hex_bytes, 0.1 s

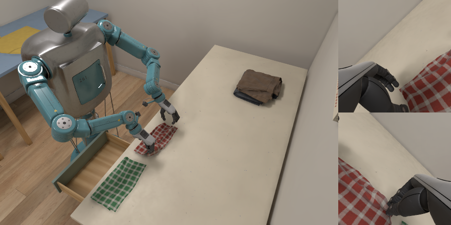R -97 1024 756, 1 100 -1, 86 -2 -51, 0, tips 15 41 126, 21 50 125, 2 48 125. L 3 1012 950, 1 100 -1, -91 1 41, 41, tips 15 -19 124, 21 -75 125, 4 -75 125. Base. Camera 1852, 0 71 71, 100 0 0

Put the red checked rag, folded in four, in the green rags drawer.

800800800800800800FFF8008008008008008008008008008087E380879D80480EA42800800800800800800800800800800800800
